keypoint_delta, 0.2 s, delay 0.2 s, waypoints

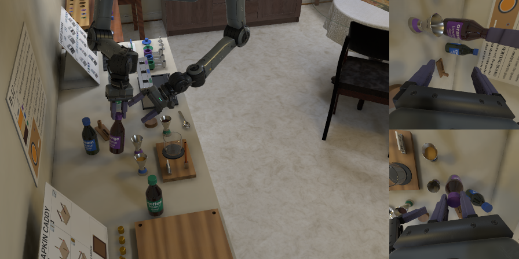R -320 1041 1400, -14 97 -17, -89 -20 -40, 31. L -263 1103 1504, -83 45 -34, -46 -89 -3, 88. Base. Camera 1251, -2 62 78, 100 3 0

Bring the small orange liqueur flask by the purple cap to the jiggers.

R506495578476491458492489478 L469517522496506514528446398 B500500500
